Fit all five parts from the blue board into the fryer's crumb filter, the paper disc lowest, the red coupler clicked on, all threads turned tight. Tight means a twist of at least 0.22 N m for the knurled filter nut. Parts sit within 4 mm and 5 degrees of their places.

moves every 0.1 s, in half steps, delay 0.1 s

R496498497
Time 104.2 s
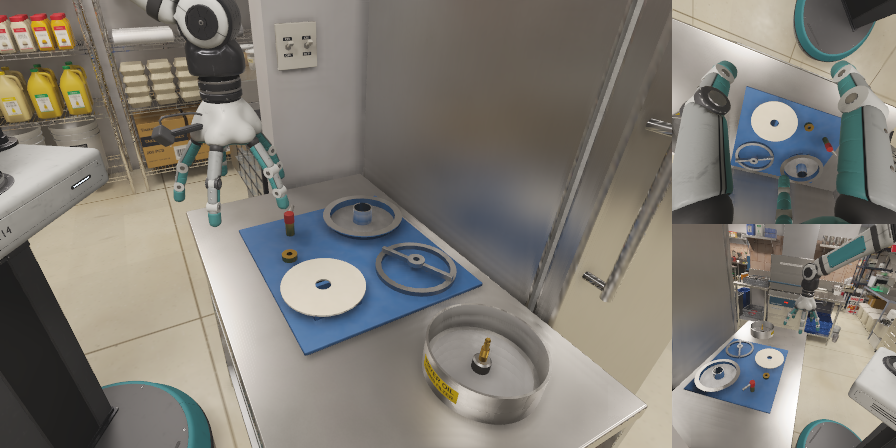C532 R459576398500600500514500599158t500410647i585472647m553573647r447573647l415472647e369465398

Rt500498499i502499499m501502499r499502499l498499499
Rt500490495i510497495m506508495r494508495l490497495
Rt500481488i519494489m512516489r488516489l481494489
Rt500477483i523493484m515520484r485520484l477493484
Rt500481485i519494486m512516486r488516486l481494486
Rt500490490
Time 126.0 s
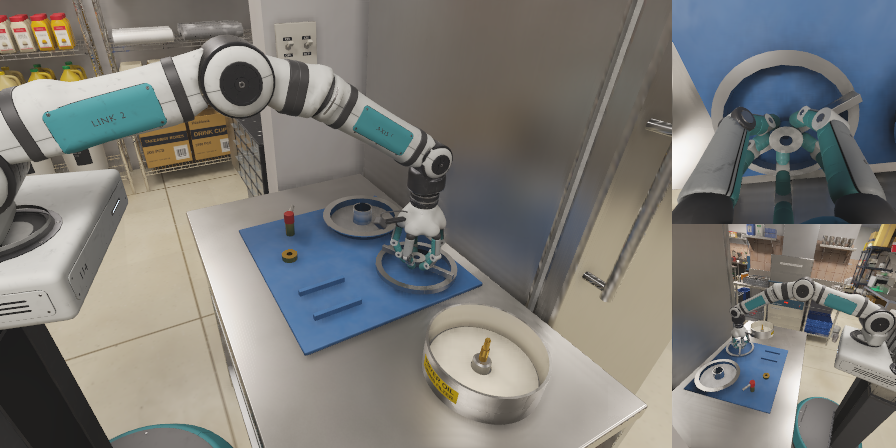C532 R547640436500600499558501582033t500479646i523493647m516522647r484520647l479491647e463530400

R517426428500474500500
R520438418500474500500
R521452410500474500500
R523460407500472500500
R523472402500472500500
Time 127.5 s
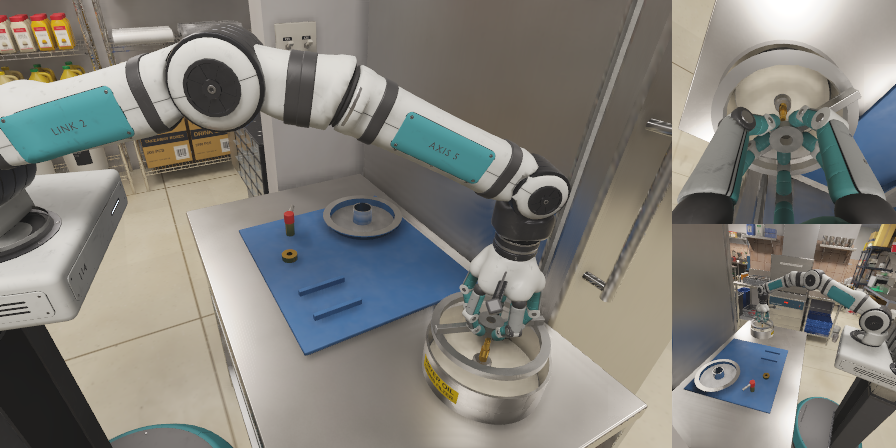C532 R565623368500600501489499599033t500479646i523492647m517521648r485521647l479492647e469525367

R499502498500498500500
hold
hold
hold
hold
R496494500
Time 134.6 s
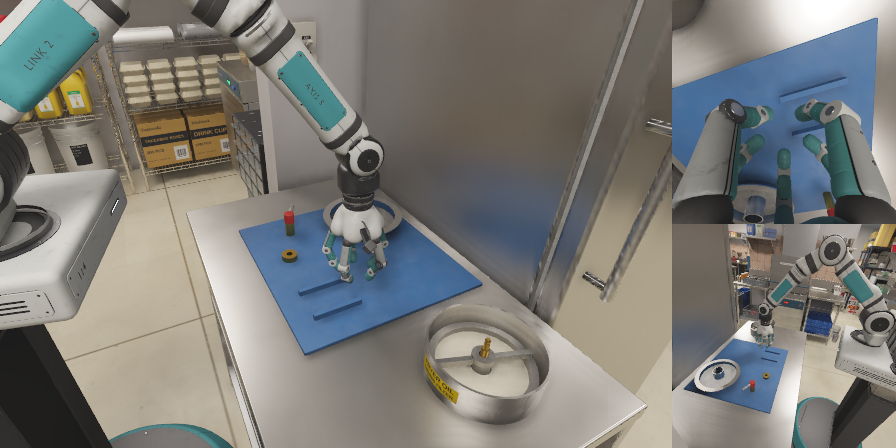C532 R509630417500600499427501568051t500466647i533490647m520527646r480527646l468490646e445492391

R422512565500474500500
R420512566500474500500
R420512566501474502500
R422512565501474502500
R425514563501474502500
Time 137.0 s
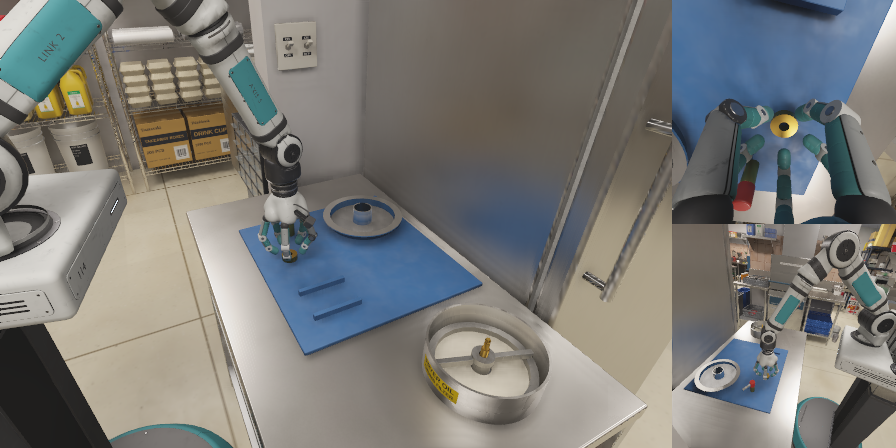C532 R471641449500600500404500529051t500466647i533490647m520527646r480527646l468490646e432492411

R499522498t500511500i490503500m494492500r506492500l509503500
R499516498t500506500i490503500m494491500r506492500l511503500
R498508497t500506500i495502500m497496500r503496500l505501500
Rt500501500i499500500m501500500r500500499l505501500
R498502497t500506498i493503497m496494497r504494497l506502497
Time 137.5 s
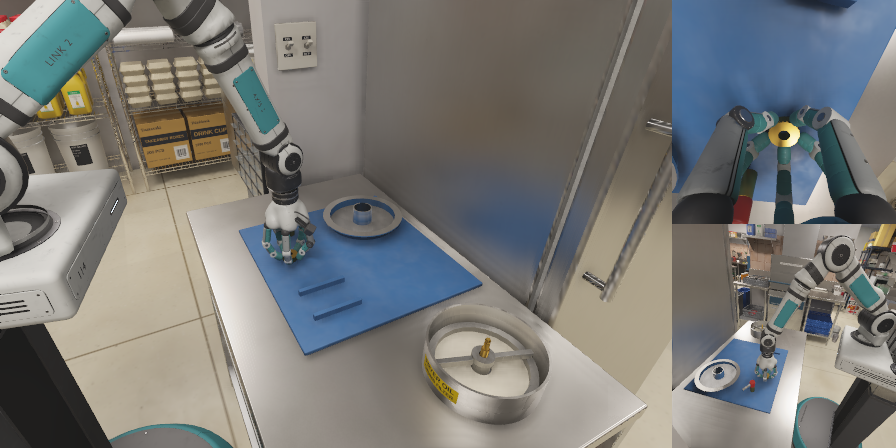C532 R472646449500600500404500529034t500475647i524492648m515521647r485520647l476492647e434495413

Rt500511495i486505493m492488493r509488493l513505493
Rt500514492i480506489m488483489r512483490l517506490
Rm488484490
Rt500513493i482506490
R500488496
R503468494m489484491
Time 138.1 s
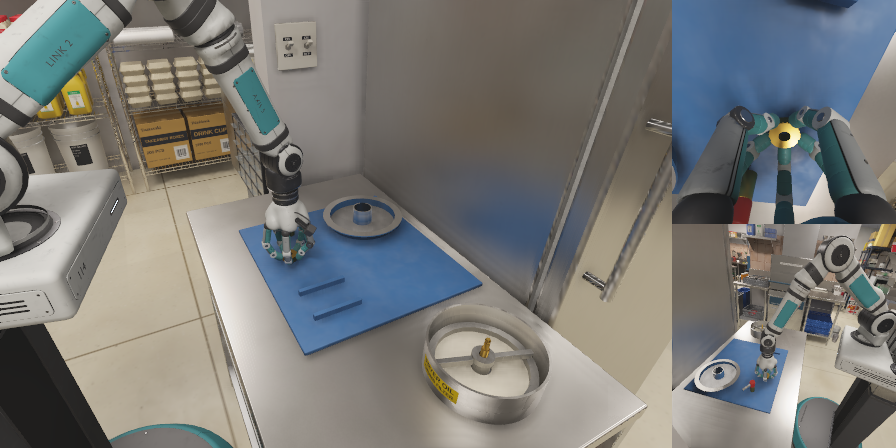C532 R472646449500600500404500529031t500477646i522492646m514520646r486520646l478493646e434495413

R518454483
R541450463500498500500
R561458445
R572470437500498500500
R575480433
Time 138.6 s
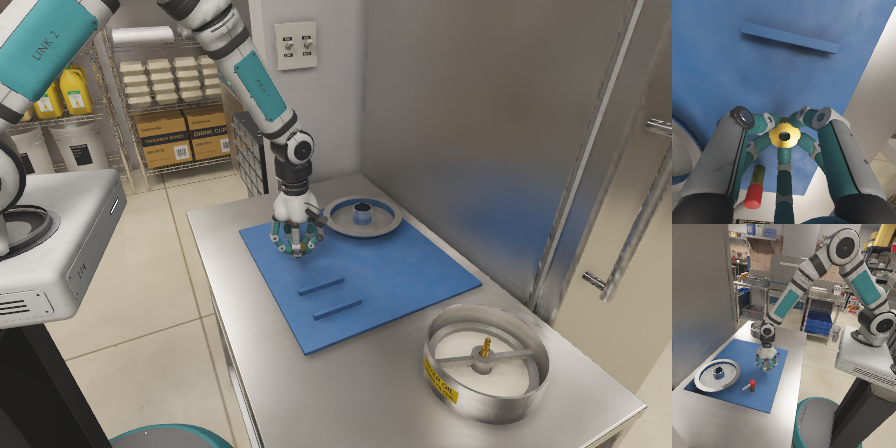C532 R478637443500600500404500528031t500477646i522492646m514520646r486520646l478493646e435490405

R576484432500498500500
R576484432i483507490m489484490l516507491
R575484430499498498500
R577482429
R576482432499498498500
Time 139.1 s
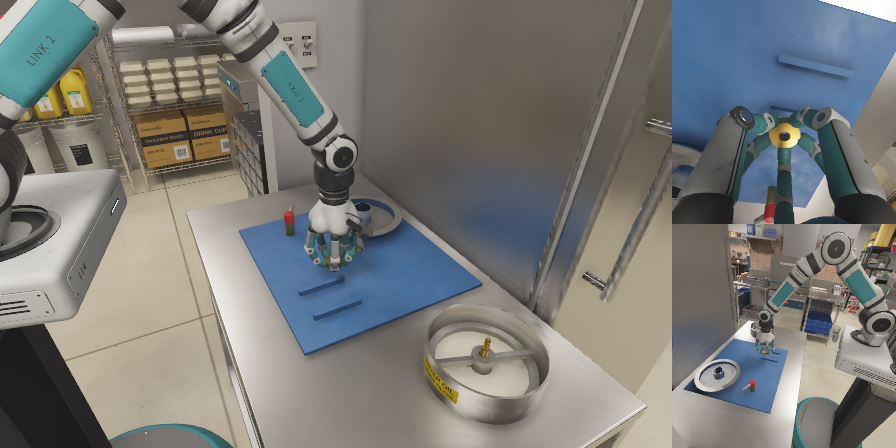C532 R501632423499600500404499526031t500477646i522493646m514520646r486520646l478493646e443491394

R576482432
R575484430500498500500
R575484430
R576484432499498498500
R576482432499498498500
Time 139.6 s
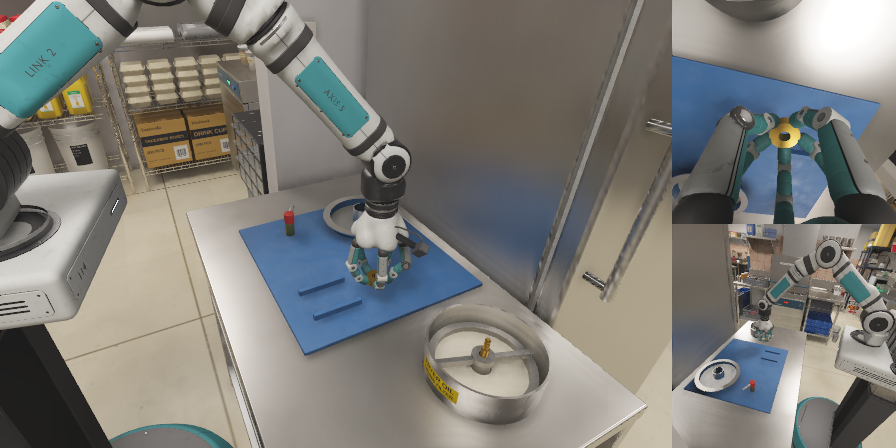C532 R522628405499600500403499525031t500477646i523493646m514520646r486520646l478493646e451496384

R575482430
R575482430500498500500t500512494i483508491r510484490
R576484432
R576484432
R576484432501498497500
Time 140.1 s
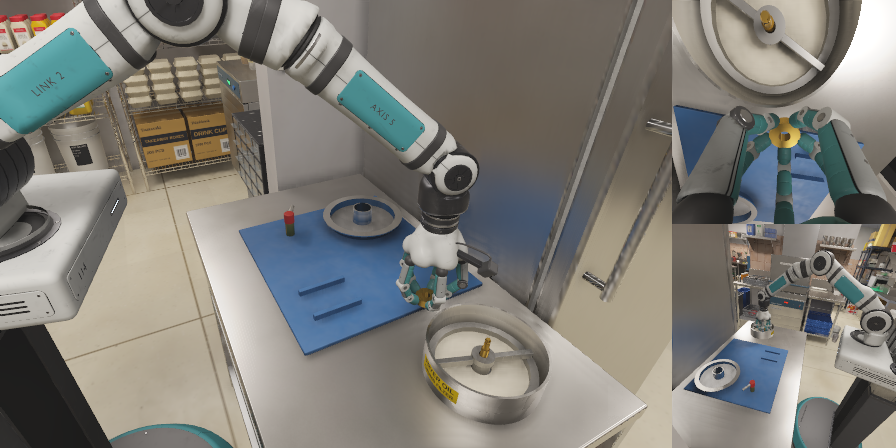C532 R544624386499600500403499523032t500477646i523493646m514520646r486520646l478493646e460505375

R575488433
R569494436499498498500
R552504450
R532518471
R514520488
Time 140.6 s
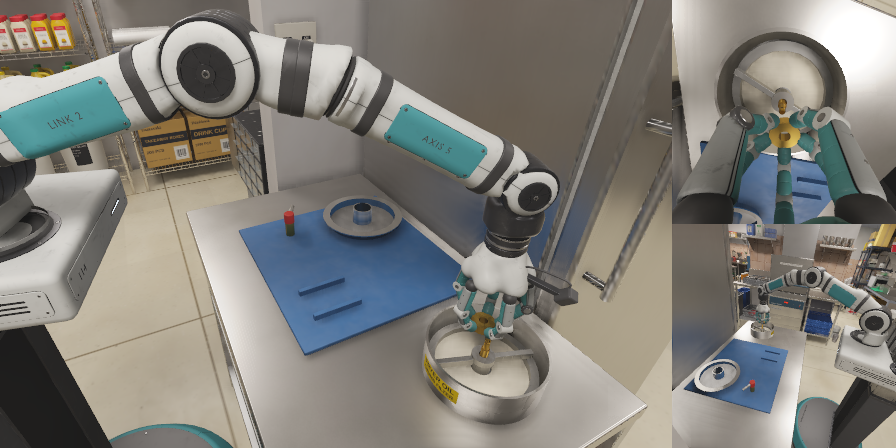C532 R563623369499600500402499521032t500477646i523493646m514520646r486520646l478493646e468522367

hold
hold
hold
Rm489483490l515508492
hold
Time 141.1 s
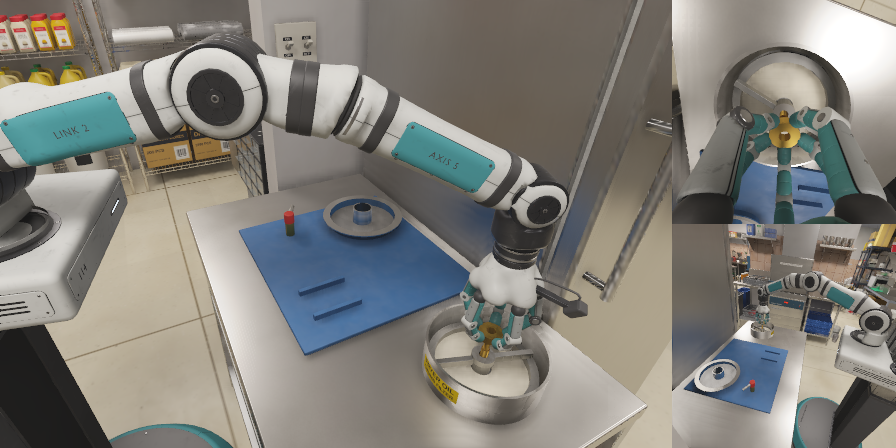C532 R565626368500600500402500521032t500477646i523493646m514520646r486520646l478493646e469527367

R498498501500498500500
hold
hold
hold
R496498500
hold
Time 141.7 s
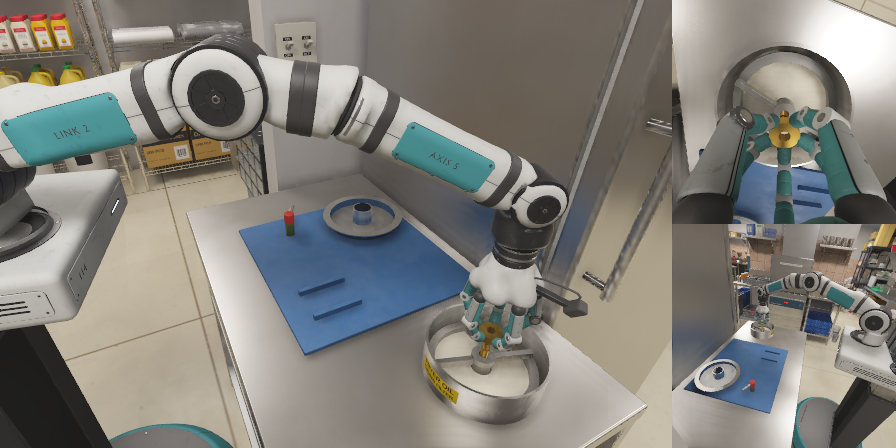C532 R565626368500600500402500521032t500477646i523493646m514520646r486520646l477493646e469527367

R498500501
R497502499
R497506499
R497506499
R497508499
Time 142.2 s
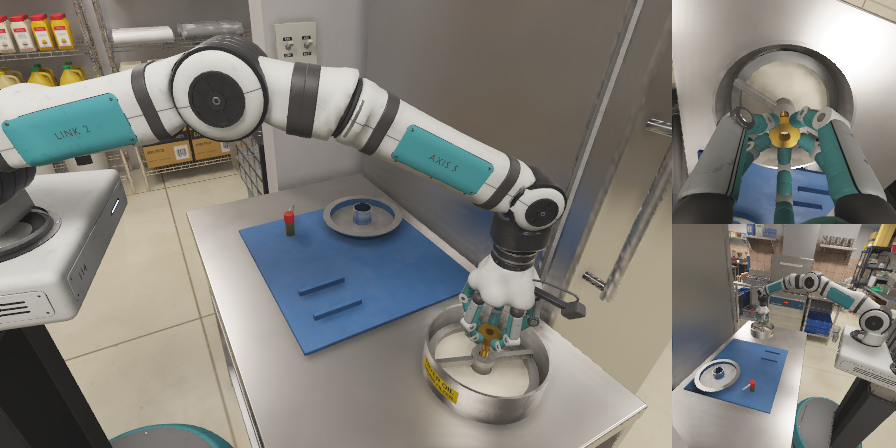C532 R565627368500600500402500521032t500477646i523493646m514520646r486520646l477493646e469527367

R497508499
R497508499
R497508499
R497508499i484509491r511484491l516508491
R497508499
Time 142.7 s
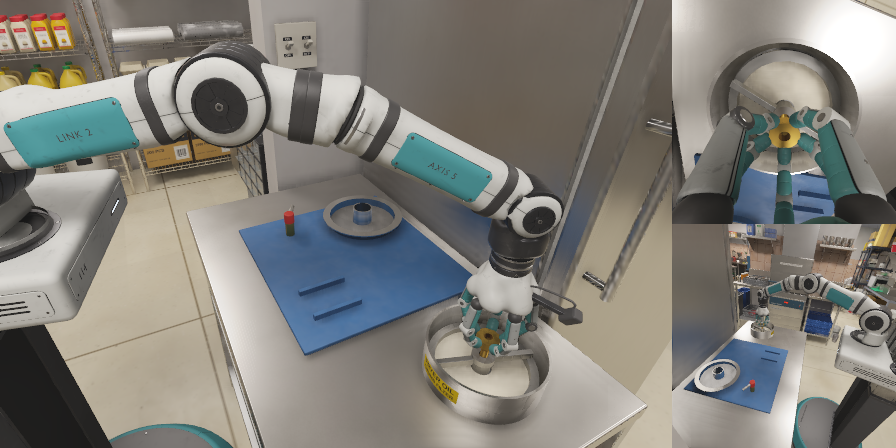C532 R565630368500600500402500521032t500477646i523493646m514520646r486520646l477493646e470529367

R497506499
R497506499
R499506498
R499508498
R497508499
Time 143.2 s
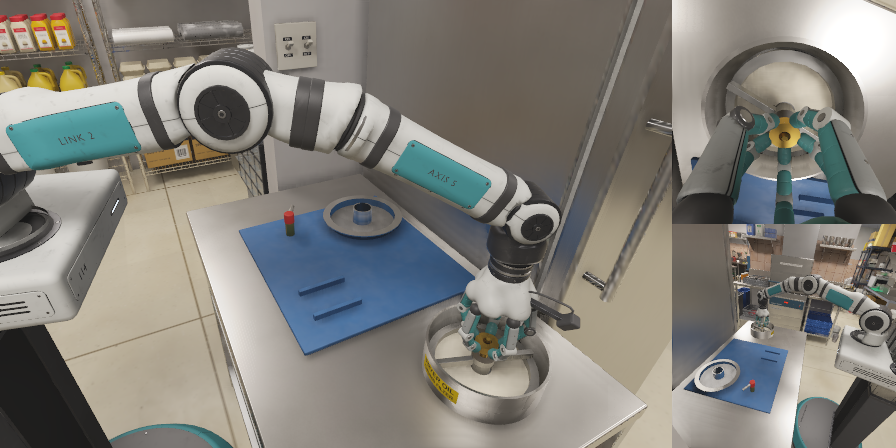C532 R565633368500600500402500521032t500478646i523493646m514520646r486520647l477493646e470531367

R497508499
R497508499
R497508499
R497504499
R496502500
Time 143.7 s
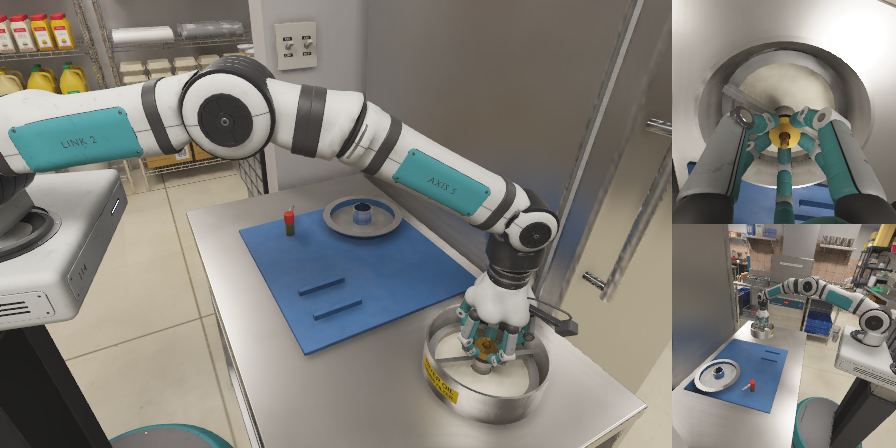C532 R565635368500600500402500521031t500477646i523493646m514520646r486520646l477493646e471533367

hold
hold
R496502500500544500500
R496502500500590500500
R496502500500606500500
R496502500500606500500
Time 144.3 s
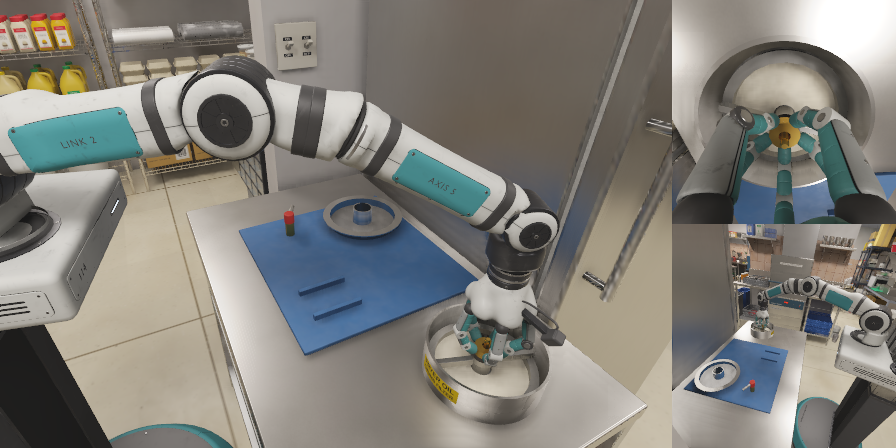C532 R565635368500600500419500559031t500477646i523493646m514520646r486520646l477493646e471533367

R497502502500606500500t500511495r511484490l515508491
R497502502500608500500
R497502502500608500500
R497502502500608500500
R497502502500608500500
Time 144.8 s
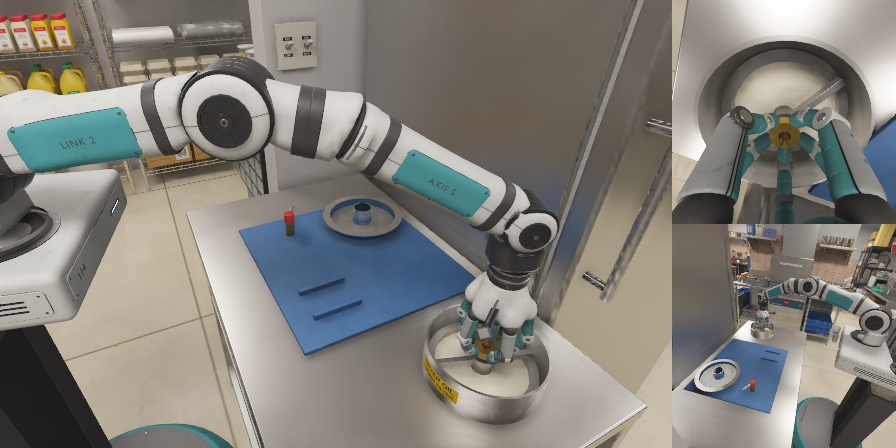C532 R565635368500600500505500600031t500477646i523493646m514520646r487520646l477493646e471533367

R498502501500606500500
R498502501500606500500
R498502501500608500500
R498502501500608500500
R498502501500606500500
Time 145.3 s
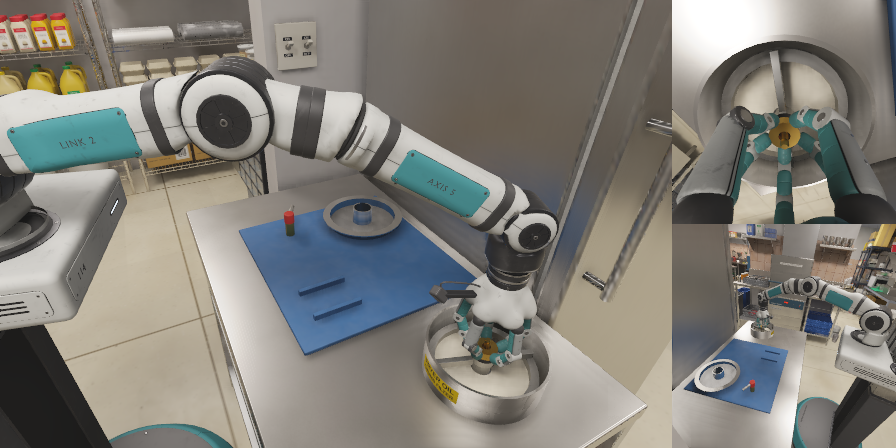C532 R565636368500600500581500559031t500477646i523493646m514520646r487520646l477493646e471533367

R499502503500606500500
R498502501500608500500
R498502501500608500500
R498502501500608500500
R498502501500608500500
